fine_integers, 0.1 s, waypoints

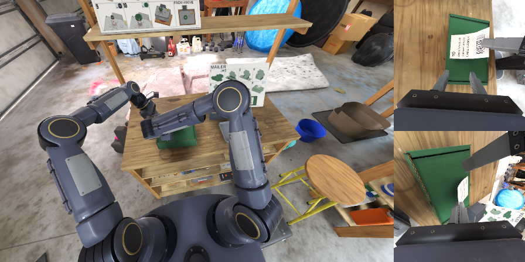R 515 13 1009, 56 -35 -75, 78 -6 62, 0. L 587 91 1001, -15 -41 -90, -99 10 12, 50. Base. Head -12 52. Camera 48 -14 1561, 61 -12 -79, -20 -98 0
51512,1293,100921,18766,15530,2893,6,58669,9113,100144,18514,-19919,2874,4962,0,0,0,-2017,9018

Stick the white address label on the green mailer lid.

50566,1336,98157,18720,15555,2876,0,58799,2514,97467,17992,-19428,1193,22,-3,-12,-6,-1982,8957
